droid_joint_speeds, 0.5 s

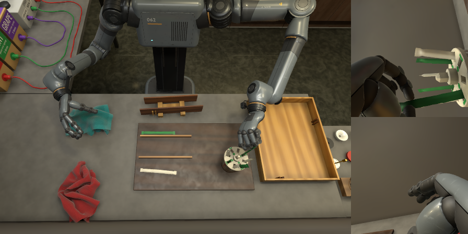R joints -8 28 26 128 78 -58 25, 524 -310 188, 36 81 -47, 92 -23 32, 96, tips 17 -13 122, 29 106 123, 6 107 125, -18 107 121. L joints 70 102 -94 112 -58 -22 100, 630 326 200, 83 33 -45, -50 80 -34, 1, tips 17 -32 108, 25 -56 109, 6 -44 68, -13 -42 61. Torso joints 565. Base. Camera 843 26 945, -41 1 -91, -1 100 2

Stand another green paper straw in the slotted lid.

[0.00, 0.00, 0.00, 0.00, 0.00, 0.00, 0.00, 0.00, 0.000, 0.000, 0.000, 0.000, 0.000, 0.000, 0.000, 0.000, 0.000, 0.000, 0.000, 0.000, -0.04, -0.09, -0.04, -0.01, 0.07, -0.09, -0.18, 1.00, 0.000, 0.000, 0.000, 0.000, 0.000, 0.000, 0.000, 0.000, 0.000, 0.000, 0.000, 0.000, 0.000, 0.000, 0.000, 0.000]
